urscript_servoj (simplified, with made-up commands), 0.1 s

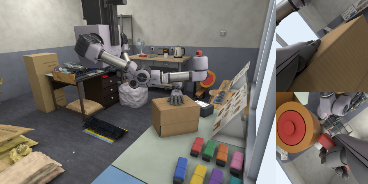R joints 56 -13 39 -106 78 -12, 679 133 441, 60 79 10, -73 60 -34, 0, tips 27 73 98, 24 85 124, 5 28 75, -10 24 73, -23 20 70. L joints 16 -5 91 58 -91 -72, 493 34 136, 6 -45 -89, -11 88 -46, 28, tips 50 -106 75, 30 -143 97, 5 -153 102, -20 -145 97, -44 -122 86. Torso joints 472. Base. Camera 606 -1015 646, -31 88 -35, 95 32 -3
right: servoj([0.9749, -0.2236, 0.6776, -1.8475, 1.3672, -0.2167])
right: rq_move(255)
right: set_thumb([0.027, 0.073, 0.098])
right: set_index([0.024, 0.085, 0.124])
right: set_middle([0.005, 0.028, 0.075])
right: set_ring([-0.010, 0.024, 0.073])
right: set_little([-0.023, 0.020, 0.070])
left: servoj([0.2846, -0.0943, 1.5814, 1.0098, -1.5950, -1.2555])
left: rq_move(181)
left: set_thumb([0.050, -0.106, 0.075])
left: set_index([0.030, -0.143, 0.097])
left: set_middle([0.005, -0.153, 0.102])
left: set_ring([-0.020, -0.145, 0.097])
left: set_little([-0.044, -0.122, 0.086])
set_torso([0.472])
set_base([0.000, 0.000, 0.0000])

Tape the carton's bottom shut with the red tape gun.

right: servoj([0.9748, -0.2236, 0.6813, -1.8520, 1.3683, -0.2111])
right: set_thumb([0.028, 0.087, 0.086])
right: set_index([0.024, 0.079, 0.125])
right: set_middle([0.005, 0.028, 0.074])
right: set_little([-0.022, 0.020, 0.068])
left: servoj([0.2823, -0.0986, 1.5741, 0.9896, -1.5991, -1.2642])
left: rq_move(190)
left: set_thumb([0.051, -0.106, 0.075])
left: set_index([0.029, -0.140, 0.101])
left: set_middle([0.005, -0.150, 0.106])
left: set_ring([-0.020, -0.143, 0.099])
set_base([0.000, 0.000, -0.0004])
